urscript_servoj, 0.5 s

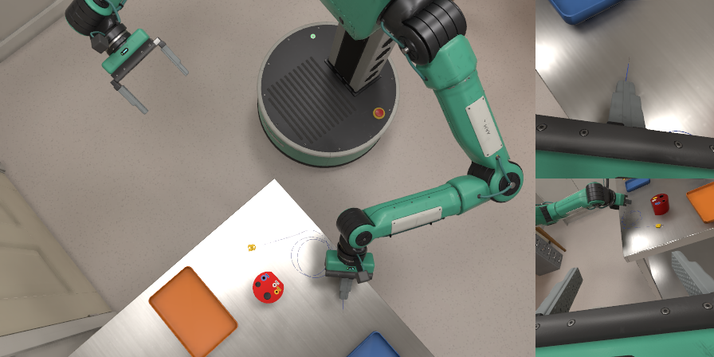R joints 60 25 -37 96 -74 79 -26, 588 -7 1129, -14 90 -42, 98 5 -21, 110. L joints -5 58 0 115 -164 82 69, 525 590 866, 47 54 -69, 74 -67 -1, 0. Torso joints 618. Camera 651 441 2121, -12 -16 -98, -79 61 0
servoj([1.0408, 0.4292, -0.6516, 1.6692, -1.2935, 1.3704, -0.4564]) # right
rq_move(0) # right
servoj([-0.0792, 1.0176, 0.0065, 1.9988, -2.8604, 1.4226, 1.1964]) # left
rq_move(255) # left
set_torso([0.618])

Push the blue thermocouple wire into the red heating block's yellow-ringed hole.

servoj([1.0400, 0.4307, -0.6508, 1.6692, -1.2929, 1.3707, -0.4570]) # right
servoj([-0.0590, 1.0471, 0.0364, 2.0276, -2.8099, 1.4731, 1.1769]) # left
